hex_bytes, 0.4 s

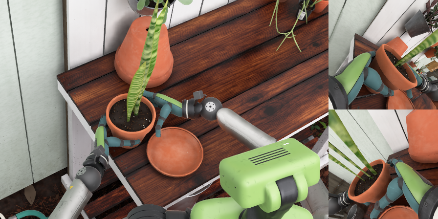R 107 1408 957, -79 30 -53, -56 -1 83, 96, tips 15 -36 107, 21 130 107, 4 130 109, -13 131 105, -30 123 87. L 68 1423 924, 82 16 55, 56 0 -83, 96, tips 14 11 122, 19 -118 116, 2 -114 121, -14 -110 119, -28 -110 99. Camera 1493, 11 81 57, 99 -13 0

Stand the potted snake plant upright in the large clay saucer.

8258088DB8008008000007FF84483F8007A185380079F84D8007A284E8117D48318008008008008008000007F47F87FD7F87F17F6800800800800800800800800800
